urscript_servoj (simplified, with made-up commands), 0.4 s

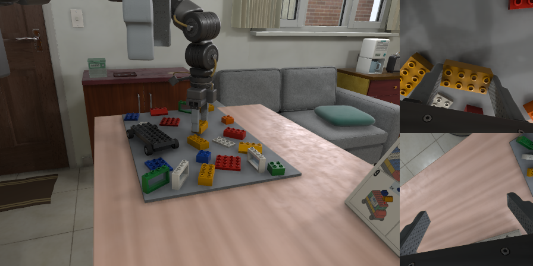R joints 146 2 -135 110 -33 41 -164, 458 -74 1161, 0 0 -100, 0 100 0, 110. L joints 98 53 -124 93 -62 3 108, 502 454 873, 0 0 -100, 35 94 0, 62. Torso joints 765. Base. Camera 510 -375 1184, -1 92 -38, 100 2 2
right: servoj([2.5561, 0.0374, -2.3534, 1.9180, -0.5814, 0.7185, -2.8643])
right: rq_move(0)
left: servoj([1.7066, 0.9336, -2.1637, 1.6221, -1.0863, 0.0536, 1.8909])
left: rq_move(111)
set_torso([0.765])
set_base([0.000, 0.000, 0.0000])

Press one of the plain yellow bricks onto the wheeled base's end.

right: servoj([2.5556, 0.0364, -2.3535, 1.9165, -0.5816, 0.7192, -2.8645])
left: servoj([1.8523, 1.1108, -2.1459, 1.9936, -1.2270, -0.0140, 1.7933])
left: rq_move(137)
set_base([0.000, 0.000, 0.0002])
